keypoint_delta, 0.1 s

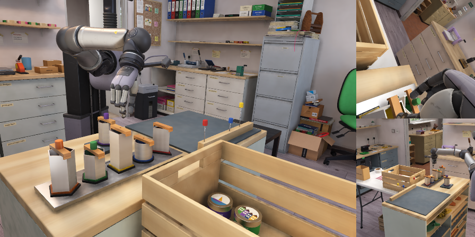R -122 169 608, -1 100 0, -25 0 -97, 16, tips 13 19 105, 13 59 105, 5 36 62, -8 34 55. Base. Camera 340, 1 28 96, 100 -5 0

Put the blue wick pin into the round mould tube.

R572501558488500500511500498t500500500i500500500m500500500r500500500 B500500500
